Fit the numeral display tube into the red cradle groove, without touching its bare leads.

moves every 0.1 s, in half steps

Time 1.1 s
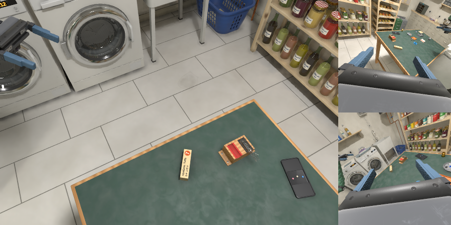C557 R536616216515517598596520482110e470645057 L417615375592531475477491403110e287693366

R498496499 L498498499
L510500497502502501500
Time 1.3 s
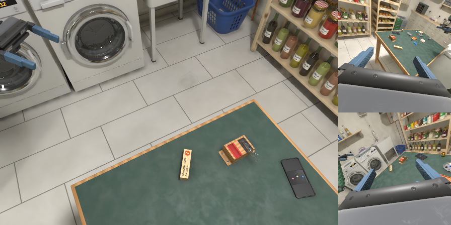C557 R536615216515517597596520482110e470645057 L417615375592531475477491403110e287693366

L527506492505504503500
L551514487509508504500
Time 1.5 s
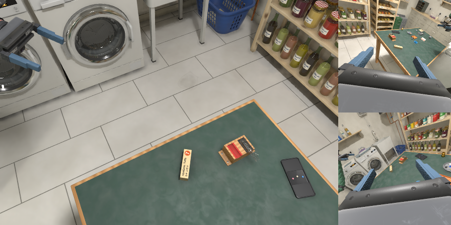C557 R536615216515517597596520482110e470645057 L420616374591533475476492403110e289692367

L569518482511510505500
L584522478514512508500
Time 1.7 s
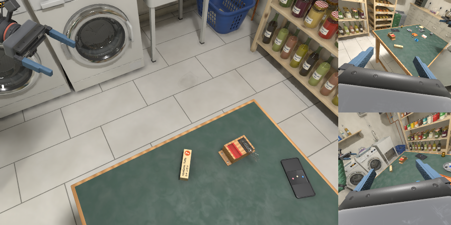C557 R536616216515517597596520482110e470645057 L430619372589537472471497404110e295690369

R497498498 L591524476516514509500e591486510
L593524475516514509500e599488506
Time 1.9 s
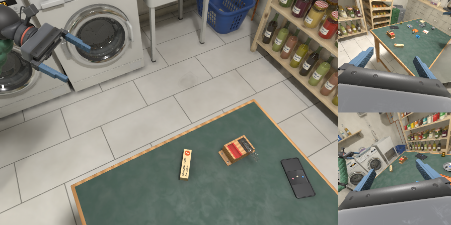C557 R536616216515517597596520482110e470645057 L440622369586542469466501406110e304689370

L595526476516514509500e598486503
L598526476517514510500e598482500
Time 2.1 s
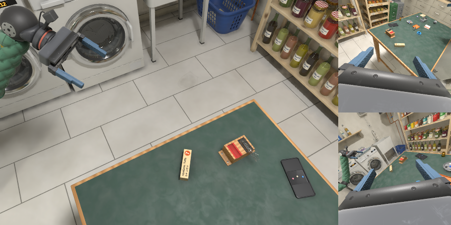C557 R536616216515517598596520482110e470645057 L448624367583545468462505408110e314687370

R497496500 L595528476517514510490e598482496
L594526478516514509500
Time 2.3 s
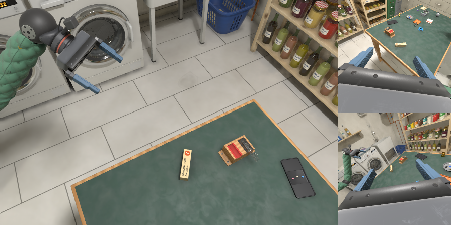C557 R536616216515517597596520482110e470645057 L459627365580551466456509410110e324685370

L595528476515514510481
L595528476516514509500
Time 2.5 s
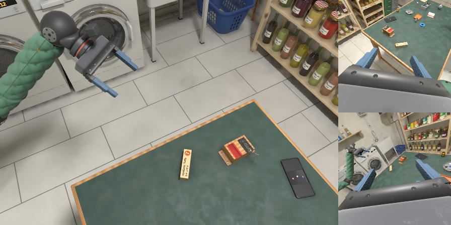C557 R536616216515517597596520482110e470645057 L470631362575556465451512414091e334682369

R496496499 L591528479516514509491
L593528480516514509500
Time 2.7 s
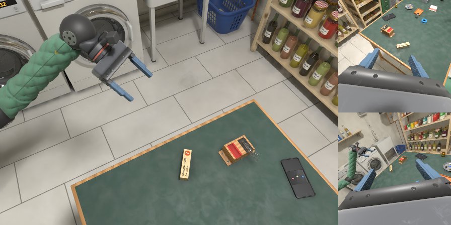C557 R536616216515517598596520482110e470645057 L480634359571560464446516418082e343679368

L594528478517514510490
L593530480517514510500e597474470
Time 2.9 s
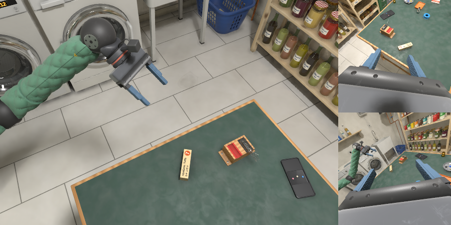C557 R536616216515517597596520482110e469645057 L494639356566566464439519423072e353676366

L591530479516512509491
L592532477516514509500
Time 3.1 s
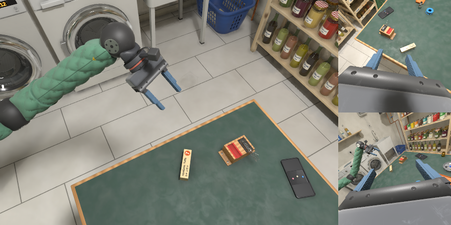C557 R536616216515517598596520482110e470645057 L502642354562570465435521426063e363673363

L593532480517514507491
L591534479516514509500
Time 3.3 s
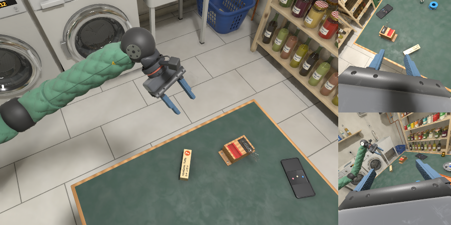C557 R536616216515517598596520482110e470645057 L515646351557575466429523433054e372668359

L589534477516514509491
L589536477516514509500
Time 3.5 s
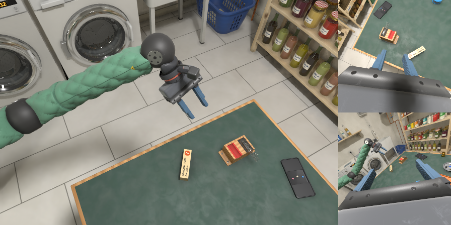C557 R536616216515517598596520482110e470645057 L525651349552579467425524439045e381664355

L591538479519512508491
L587540481519512508500
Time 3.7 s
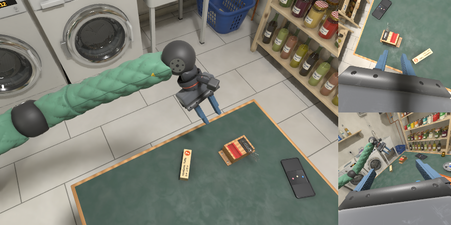C557 R536616216515517598596520482110e470645057 L535655346548583470421526444036e390658349

L584542478516514509494
L579546478514512508500
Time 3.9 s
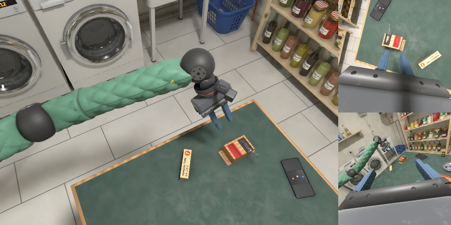C557 R536616216515517598596520482110e470645057 L545660344543586472417525450030e399653342

L571544479513510506500
L558542484509506504500
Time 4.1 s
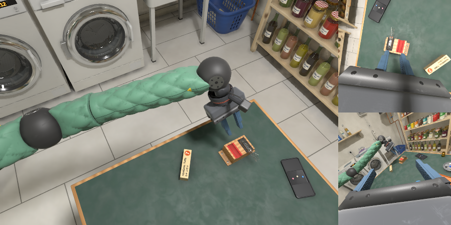C557 R536616216515517598596520482110e470645057 L553666341539588474414525455030e408648334

L542538486
L530534489501500498500
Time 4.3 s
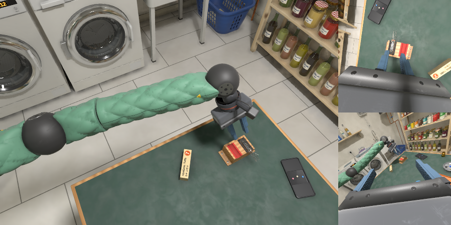C557 R536616216515517598596520482110e470645057 L556669340539589475414525455030e412645329

L519528491
L507518493
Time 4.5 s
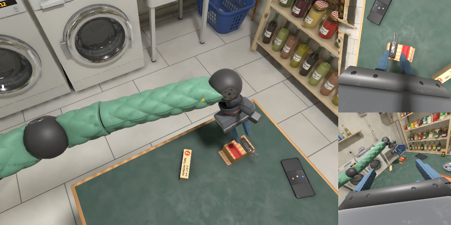C557 R536616216515517598596520482110e470645057 L559672339539588475414526456030e415645326

L500506497
hold
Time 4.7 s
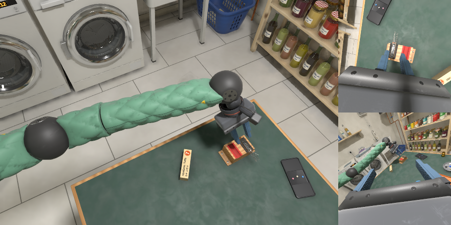C557 R536616215515517598596520482110e470645057 L559673339540588475414526455030e415645325

hold
L497498500
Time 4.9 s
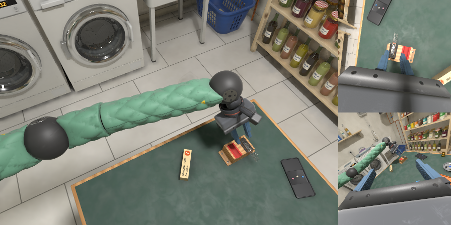C557 R536616215515517598596520482110e469645057 L559673339540588475414526455030e415645325

L505504496
L510512493500498500500
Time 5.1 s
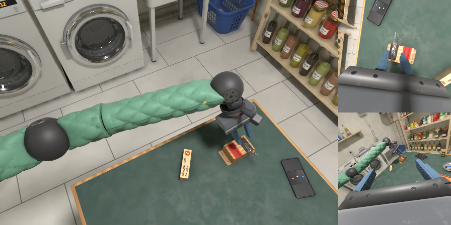C557 R536616216515517598596520482110e470645057 L561675338540588475414526455030e416645324

L514520490
L513522492
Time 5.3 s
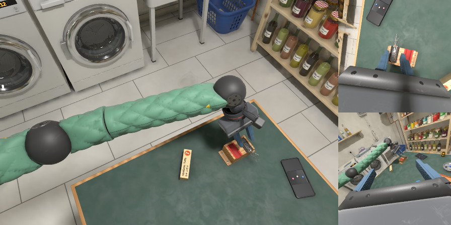C557 R536616216515517598596520482110e470645057 L562677338540588475415526455030e418644321

L507520493
L502516494
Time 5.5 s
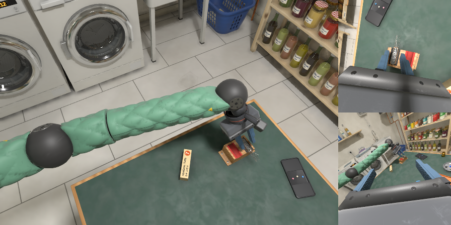C557 R536616216515517598596520482110e470645057 L564680337540588475415526455030e419643319

L497510498
L496504499
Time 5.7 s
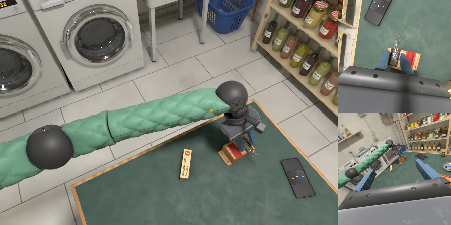C557 R536616216515517598596520482110e470645057 L564681337540588475415526455030e420644318

L494502498
R497496500
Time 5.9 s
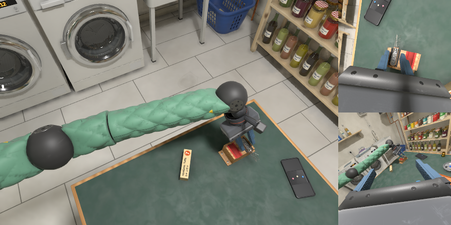C557 R536616216515517598596520482110e470645057 L565682337540588476415526455030e420644318

L494500498
L494500498500498500497
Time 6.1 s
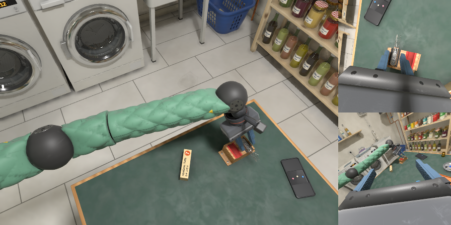C557 R536616216515517598596520482110e470645057 L565682337540588476415526455030e420644318

hold
hold
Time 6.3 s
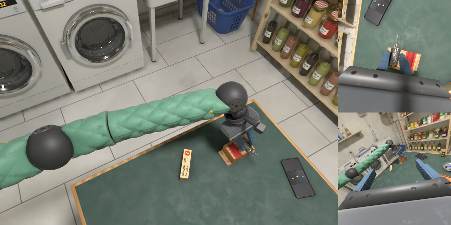C557 R536616216515517598596520482110e470645057 L564682337540589476415526454026e420644318

L494498498498500499497
hold
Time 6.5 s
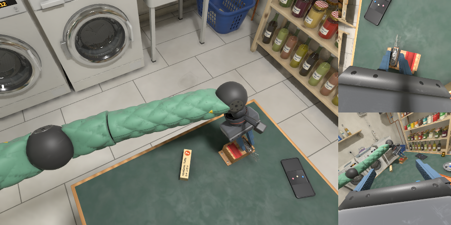C557 R536616216515517598596520482110e470645057 L565682337540588475415525454023e420644318

L494498498500500500497
hold
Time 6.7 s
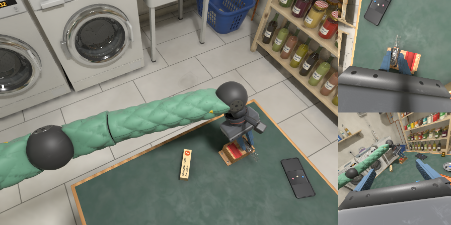C557 R536616216515517598596520482110e470645057 L565682337539589476415525454020e420644318

L494498498501500498497
hold
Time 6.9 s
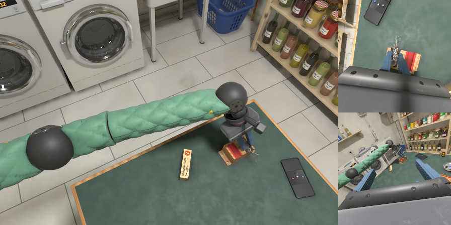C557 R536616216515517598596520482110e470645057 L564682337540589476415526454017e420644318

L494496498498500499497
hold
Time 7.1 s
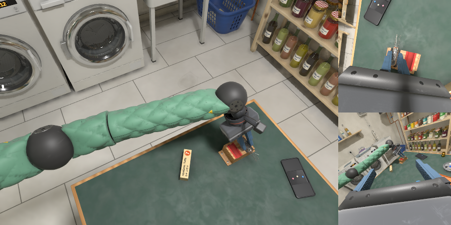C557 R536616216515517598596520482110e470645057 L564682337540588475415525454016e420644318

hold
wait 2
L494490498
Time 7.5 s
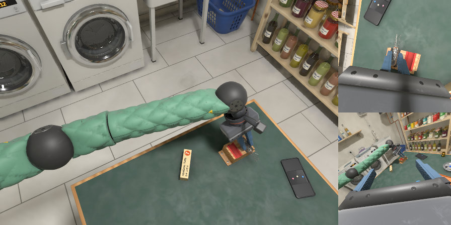C557 R536616216515517598596520482110e470645057 L564682337540588475415525454016e420644318

L494484498
L492480497
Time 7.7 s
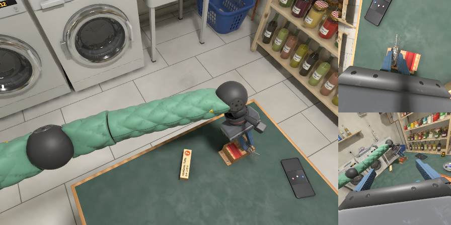C557 R536616216515517598596520482110e470645057 L565681337540588475415525454016e420643318

L488478496
L482480495
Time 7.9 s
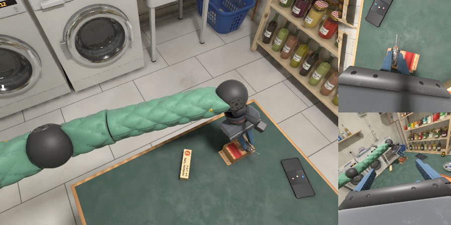C557 R536616216515517598596520482110e470645057 L564679336540588475415526454016e419644319

L475484490e496518502
L472490485
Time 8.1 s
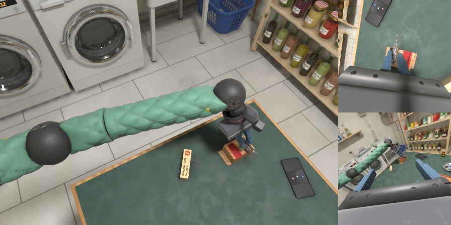C557 R536616216515517598596520482110e470645057 L562677336540588476415526454016e416647322

L470494484500500500500
L470496486
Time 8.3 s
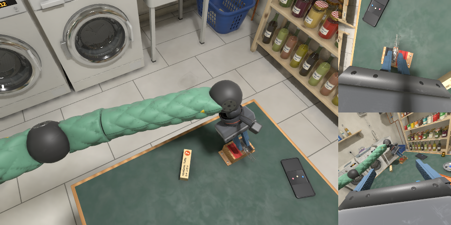C557 R536616216515517598596520482110e470645057 L559677334540588476415526454016e413651326

L472502488
L478506489
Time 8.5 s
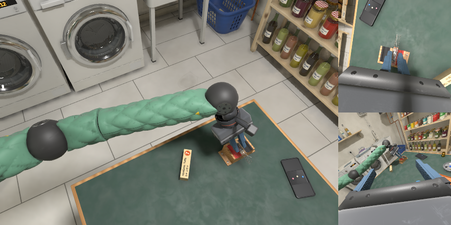C557 R536616216515517598596520482110e470645057 L556678332540588476415526454016e411654329

L486510492
L492506497
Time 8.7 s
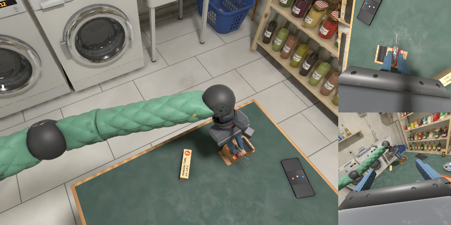C557 R536616216515517598596520482110e470645057 L555679332540588476415526454016e409656330

hold
hold
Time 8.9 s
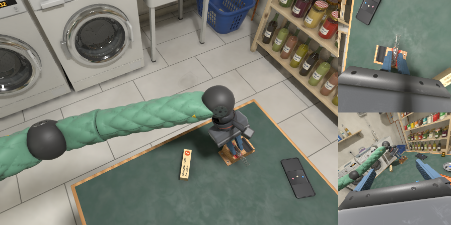C557 R536616216515517598596520482110e470645057 L555680332540588476415526454016e409656330

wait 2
L496496499
L494494498
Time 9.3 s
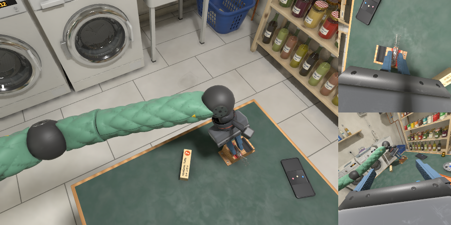C557 R536616216515517598596520482110e470645057 L555679332540588476415526454016e409656330

L494492501
hold
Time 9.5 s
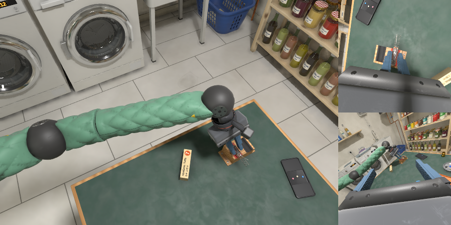C557 R536616216515517598596520482110e470645057 L554679332540588476415526454016e409656330

hold
hold
L498504499
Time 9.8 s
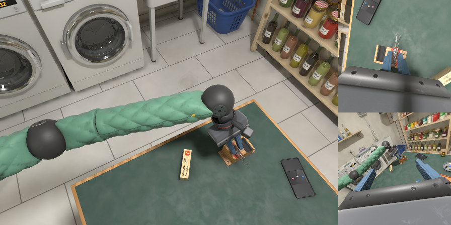C557 R536616216515517598596520482110e470645057 L554679332540588476415526454016e409656330

L498512499
L498512499
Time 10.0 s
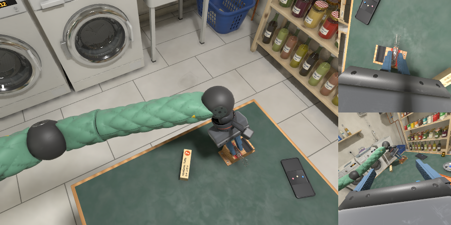C557 R536616216515517598596520482110e470645057 L555681332540588476415526454016e409657330

L498506499
L497502500
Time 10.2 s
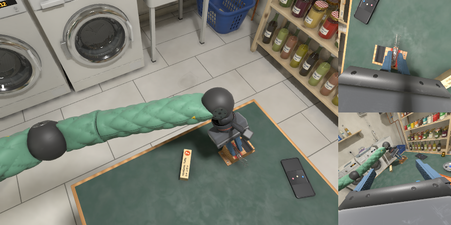C557 R536616216515517598596520482110e470645057 L555682331540588476415526454016e409657330

L497502500
hold
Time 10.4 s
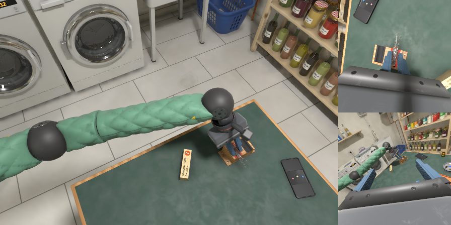C557 R536616216515517598596520482110e470645057 L555682332540588476415526454016e409658330

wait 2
L496498499500500500514
hold
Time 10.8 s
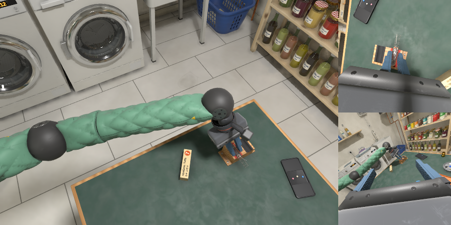C557 R536616216515517598596520482110e470645057 L555682332540588476415526454016e409658330

hold
hold
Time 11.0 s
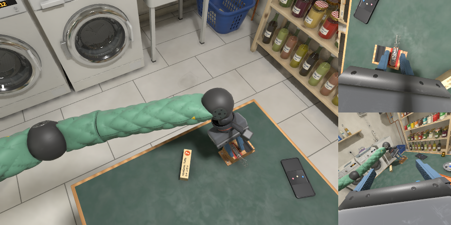C557 R536616216515517598596520482110e470645057 L555682332540588476415526454030e409658330

L494492501
L488480504
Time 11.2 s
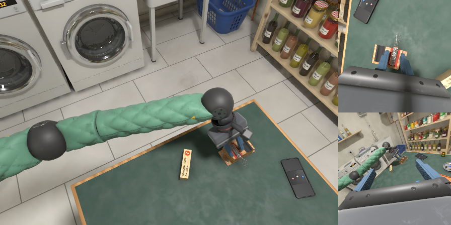C557 R536616216515517598596520482110e470645057 L554681332540588476415526454030e409658330

L479460509
L470442515
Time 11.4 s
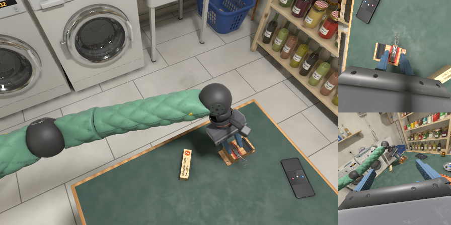C557 R536616216515517598596520482110e470645057 L553678333540588476415526454030e407657332

L461428517500500500515
L452422515e486486520
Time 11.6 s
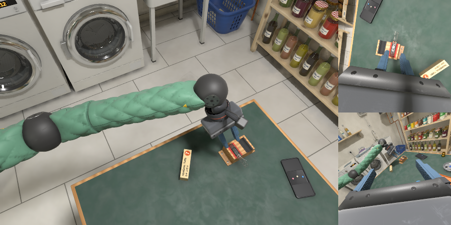C557 R536616216515517598596520482110e470645057 L548669335540588476415526454036e405655336

L451430514498500499530
L460446508
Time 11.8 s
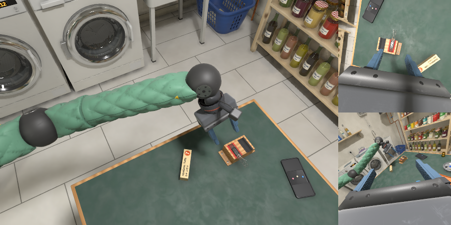C557 R536616215515517598596520482110e470645057 L543662336541588476415526454060e401655339

L472464505
hold
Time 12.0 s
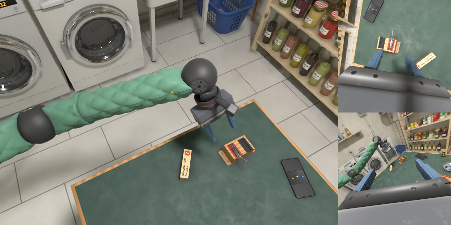C557 R536616216515517598596520482110e470645057 L541660336541588476415526454060e400654341

hold
R497496500
